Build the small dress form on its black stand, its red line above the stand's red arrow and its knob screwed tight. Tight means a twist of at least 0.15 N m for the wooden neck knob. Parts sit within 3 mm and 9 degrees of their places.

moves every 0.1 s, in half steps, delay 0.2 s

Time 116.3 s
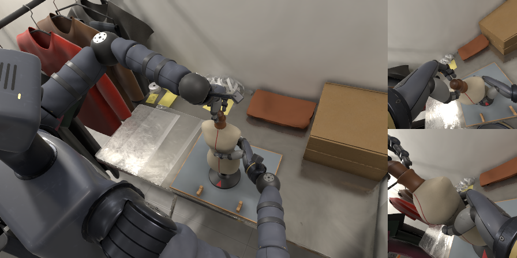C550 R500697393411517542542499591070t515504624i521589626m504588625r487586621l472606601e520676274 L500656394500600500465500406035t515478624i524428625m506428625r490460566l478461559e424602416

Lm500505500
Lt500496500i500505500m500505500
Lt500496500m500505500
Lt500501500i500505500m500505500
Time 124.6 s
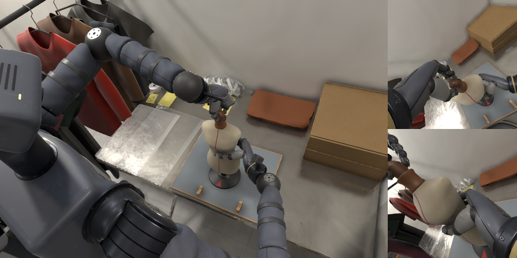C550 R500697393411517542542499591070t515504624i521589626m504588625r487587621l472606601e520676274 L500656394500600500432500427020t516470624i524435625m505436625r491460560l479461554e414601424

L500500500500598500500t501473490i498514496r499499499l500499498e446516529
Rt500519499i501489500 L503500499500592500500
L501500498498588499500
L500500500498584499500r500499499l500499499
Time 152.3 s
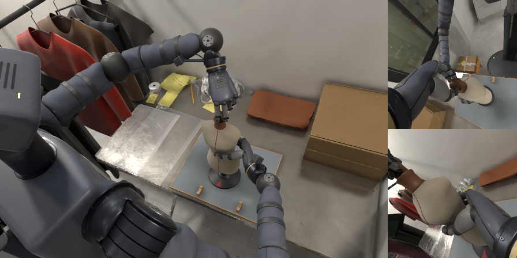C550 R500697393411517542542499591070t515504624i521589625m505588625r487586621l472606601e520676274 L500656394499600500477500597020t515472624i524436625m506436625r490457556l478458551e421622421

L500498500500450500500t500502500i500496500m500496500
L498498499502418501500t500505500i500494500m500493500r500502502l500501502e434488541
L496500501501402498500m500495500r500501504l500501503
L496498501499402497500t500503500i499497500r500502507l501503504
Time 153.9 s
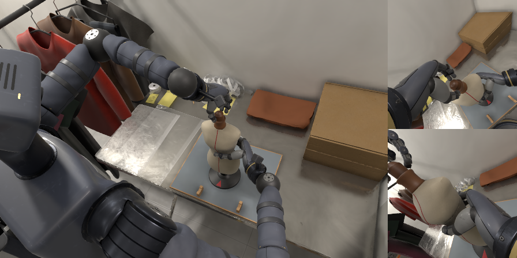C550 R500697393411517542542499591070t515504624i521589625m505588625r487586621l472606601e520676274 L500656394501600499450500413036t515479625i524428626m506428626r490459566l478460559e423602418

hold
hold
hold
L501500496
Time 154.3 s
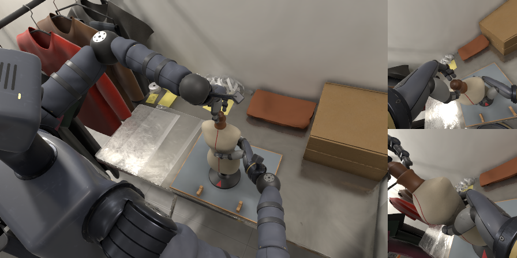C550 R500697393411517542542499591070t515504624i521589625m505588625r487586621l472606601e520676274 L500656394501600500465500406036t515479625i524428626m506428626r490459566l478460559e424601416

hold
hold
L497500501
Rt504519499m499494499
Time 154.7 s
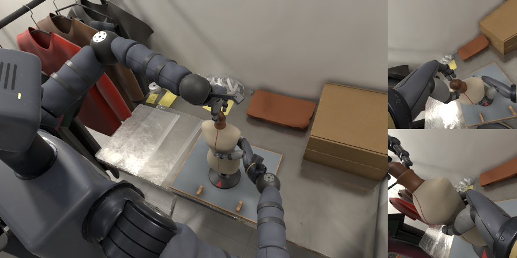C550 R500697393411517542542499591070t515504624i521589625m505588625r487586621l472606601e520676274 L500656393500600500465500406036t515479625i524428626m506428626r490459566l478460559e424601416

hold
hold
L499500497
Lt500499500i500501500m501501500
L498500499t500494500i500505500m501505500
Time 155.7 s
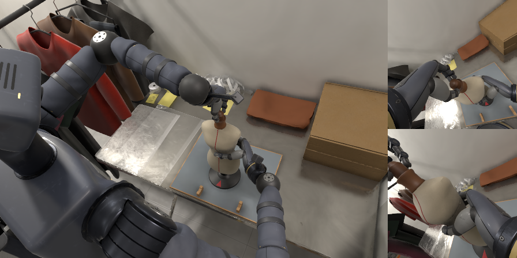C550 R500697393411517542542499591070t515504624i521589625m504588625r487586621l472606601e520676274 L500656394500600500465500406025t515473625i524433626m507434626r490459566l478460559e424601416

Lt501483494i499507497m499507496r500500499l501500499
Lt503469488i498514495m499513493r500500497l500500497
Lt504463483i497519493m499517491l501500497
Lt504465484m499517492r500500497
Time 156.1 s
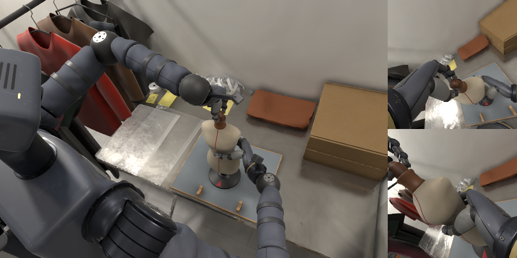C550 R500697393411517542542499591070t515504624i521589625m504588625r487586621l472606601e520676274 L500657394500600500465500406020t515470624i524435625m506436625r490459564l479460557e424601416

L499498497500504500500i497520493r500500497l501499498
L499498497500512500500t504466485l500500498
L498498499500536500500r500500497l500500498
L497498501498564499500r500500497l500500498
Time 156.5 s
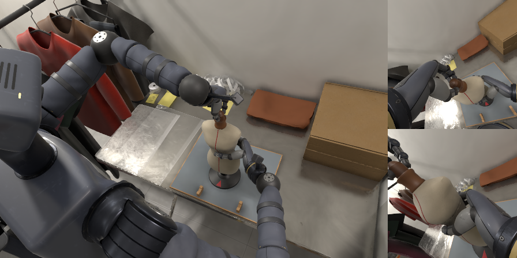C550 R500697393411517542542499591070t515504624i521589625m504588625r487586621l472606601e520676274 L500657393500600501461501408019t516470624i525435625m506437625r490459561l479460555e424601417

Rt502519500r499497500 L497498501497582501500e439508545
L497498501500588500500t502469487i496519494m500514494r500499497l500499498
L499498497500588500500t503466485i496520493m500516493l500499498
L499498497500588500500e445522533
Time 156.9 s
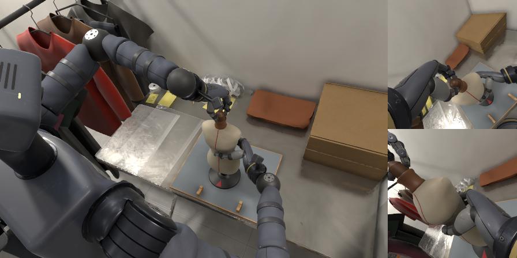C550 R500697393411517542542499591070t515504624i521589625m504588625r487586621l472606601e520676273 L500657394500600500419500441019t516470624i525435625m506438625r490459558l479460553e413603425

L499500497498588499500i497521492r499499499l500499499
L498500499498588499500t500466484m500515493
L498498499500566500500
L501498498500532500500
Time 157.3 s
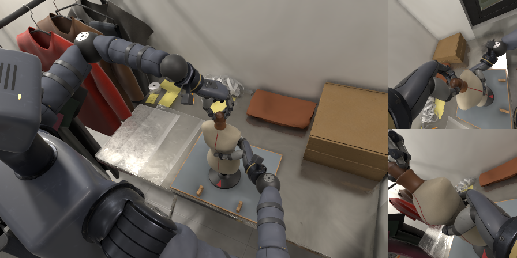C550 R500697392411517542542499591070t514503624i521588625m504587625r486586621l472606601e520676273 L499657394500600500400500500018t519470624i524435625m506439625r490458556l478458551e403609431

L501498496500510500500
hold
Lt498465484m499513493r500499500
L498498499499508502500
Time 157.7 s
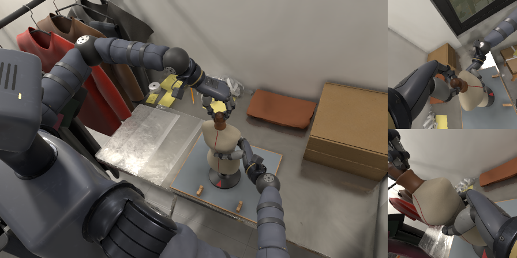C550 R500697392411517542543499590070t514503624i521588625m504587625r486586621l472606601e520676273 L500657394501600500401501514018t519470624i525435625m507439625r490458556l478458551e402611431

L498498499499532502500
L499498497501546503500
L499498497502532501500t497466484m500513494
L499498497500512500500e503496499
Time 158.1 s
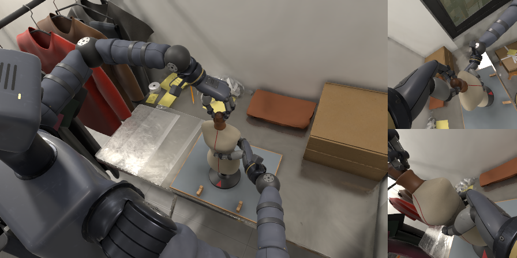C550 R500697393411517542543499590070t514503624i521588625m504587625r486586621l472606601e520676273 L500657394500600500405500532018t519470624i525434625m506439624r490457556l478458551e403614431

Ri500492500m501496500r500497500
hold
L498498499502508501500t496466484
L498498499502532501500
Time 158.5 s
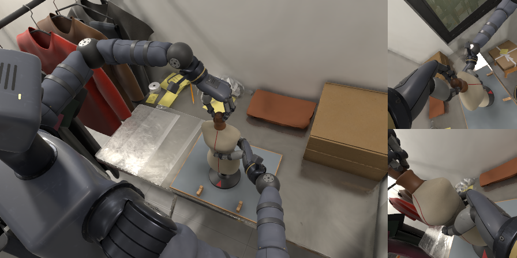C550 R500697393411517542543499590070t514503624i521588625m504587625r487585621l472606601e520676273 L500657394501600499407501537018t519470624i525434625m506439625r490457556l478458551e403614431

L497498497499546502500
L499498497499532502500t495466484m499512494
hold
hold
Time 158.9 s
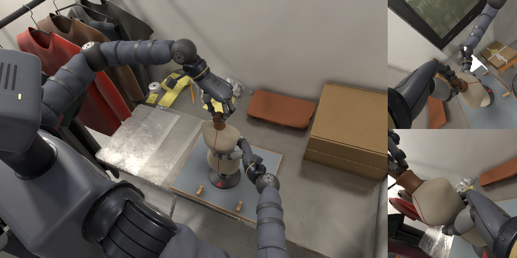C550 R500697393411517542543499590070t514502624i521588625m505587625r487585621l472606601e520676273 L500657394500600499417501555018t518470624i525434625m506439625r490457556l478458551e405617431

hold
L496498499502526501500
L498498499500548500500
L499498497499538502500t495466485m501513494
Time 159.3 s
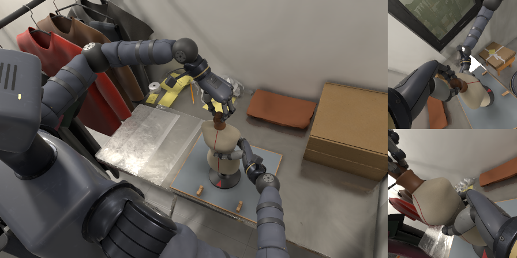C550 R500697393411517542543499590070t514503624i521588625m505587625r487585621l472606601e520676273 L500657394500600500421500561018t517470624i525434625m505439625r490457556l478458551e406618430

L499498497499516502500
hold
hold
hold
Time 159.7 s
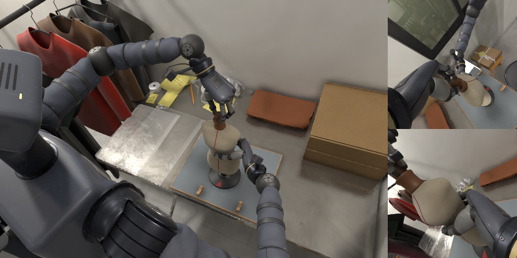C550 R500697393411517542543499590070t514502624i521588625m505587625r487585621l472606601e520676273 L500657394500600499432501573017t517469624i525434625m505439625r490457556l478458551e409620429

L499498497502524501500
L499498497502544501500
L499498497499534502500t494467484i495522491m501512494
L499498497499514502500
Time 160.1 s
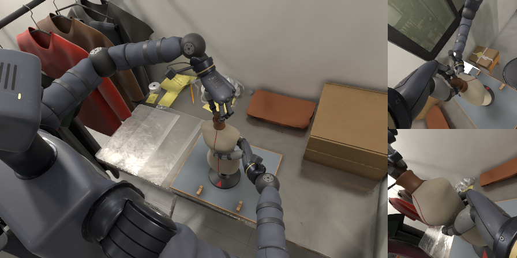C550 R499697393411517542543499590070t514502624i521588625m505587625r487585621l472606601e520676273 L500657394500600500446501584016t514469624i525434625m505441624r490457556l478458551e412621427

Rt504521499m499496500r501497500 Lt505469486i495525490m500511495
Lt514482492i499515495m499511494
Lt512486494
Rt503518499i499489500m500493499r500496500 Lt510493498i501506498m499512495r500499499
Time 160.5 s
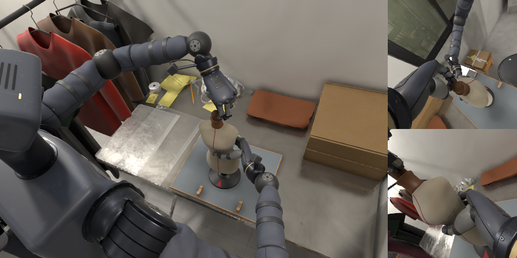C550 R498697393410517541541499591070t515504624i521590625m504589626r487587621l472606601e520676274 L500656393500600499449501586000t508448616i521447622m507442624r490457556l478458551e414622426

Lt508499502i500504500m499510497
Lt507504504i500501501m499508498
Lt507506504i500500501m499507498
L496502505t506507504m499507498
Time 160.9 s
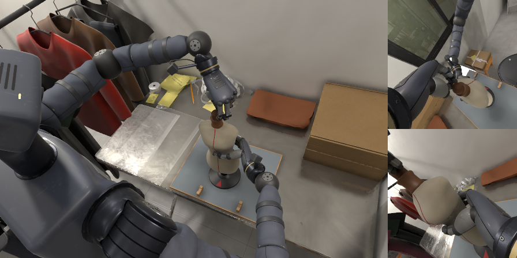C550 R498697393410517541541499591070t515505624i521590625m504589626r487587621l472606601e520676274 L500656393500600499449501586000t509448618i523447623m507441625r490457556l478458551e414622426

L496498505t506509505i500500501m499506498
L496490507t506510505i501499501r500501501l500500501
L496480507m499505498r500501502l501501502e497480503
L496472505t506509504r500501503l501501503
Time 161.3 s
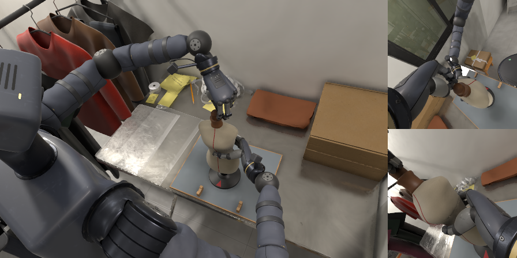C550 R498697393410517540541499591070t515505624i521590625m504589626r487587621l472606601e520676274 L500655393500600499449501586000t510450619i523447624m507442626r490457556l478458551e414621426

L495474503t505508503r500501503
L497480503m500503499r500501503l500501502
L499486504l500501502
L499492502t500502501r500501502
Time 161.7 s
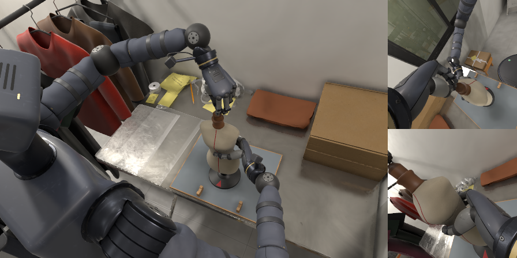C550 R500697393411517542542499591070t515504624i520589625m504588625r487587621l472606601e520676274 L499650393500600499449501586000t515459623i524446625m506446625r490458559l479459554e414617426

L500496500t500500502i500502501m500503501r500501506l501501505
Lt500499502i500503501
Lt500497500i500504500
Lt500497499i500503499m500502499r500500501l500500501
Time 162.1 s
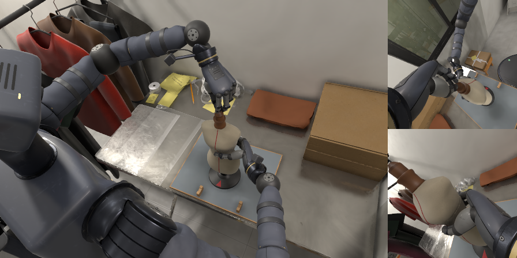C550 R500697393411517542542499591070t515504624i520589625m504588625r487587621l472606601e520676274 L500649394500600499449500586000t515460625i524447626m506448626r490460565l479461558e414617426

Lt500500499i500498500m500498500
Lt500510500i501490500m501489500
Lt500519500i501483501m500484500
Lt500520500i500481500m500481500
Li499485500m500486500
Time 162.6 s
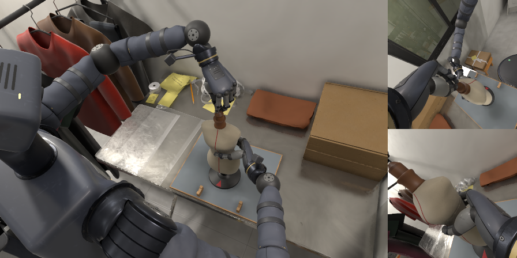C550 R500697393411517542542499591070t515504624i520589625m504588625r487587621l472606601e520676274 L500649394500600499448500586011t515467625i525441626m507440625r490460566l479461559e414617426

hold
hold
Rt502519499i500490500
hold
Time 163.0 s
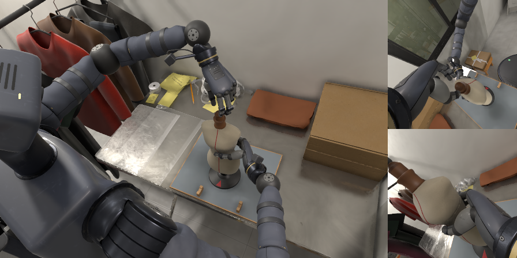C550 R500697393411517542542499591070t515504624i520589625m504588625r487587621l472606601e520676274 L500649394500600499448500586039t515480624i524426626m506426625r490460566l479461559e414617426

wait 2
L498502499
L498506499
L499512502
L499516502
L500520500
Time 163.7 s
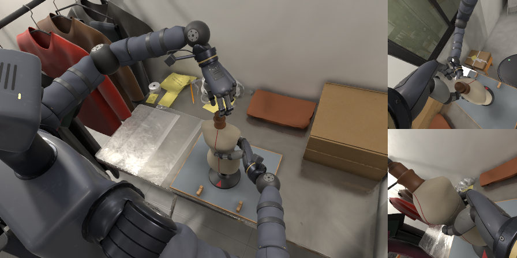C550 R500697393411517542542499591070t515504624i521589625m504588625r487587621l472606601e520676274 L500650394500600499448500586040t515481624i524426626m506426625r490460566l479461559e414617426

L498522499
L498520499
L500518500
L500514500
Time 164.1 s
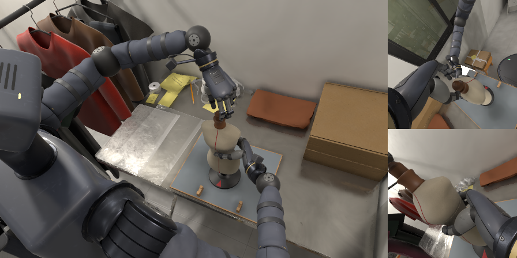C550 R500697393411517542542499591070t515504624i521589625m504588625r487587621l472606601e520676274 L499654394500600499448500586040t515481624i524426626m506426625r490460566l479461559e413620426

L501508498
hold
hold
hold
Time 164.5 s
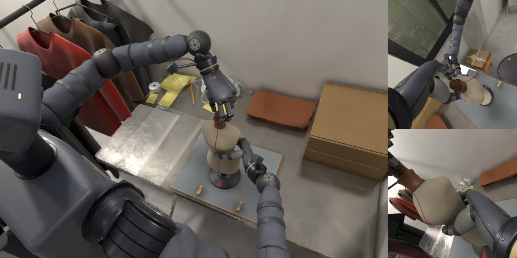C550 R500697393411517542542499591070t515504624i521589625m504588625r487587621l472606601e520676274 L500656394500600499448500586040t515481624i524426626m506426625r490460566l479461559e413621426

L498500499500498500500t500497500i500502500m500502500
L498500499500492500500r500500499l500500499
L499500502500482500500r499500500l500499500
L500498500500470500500i500501500l500500501
L498498499502444501500r500500501l500500501e460476520
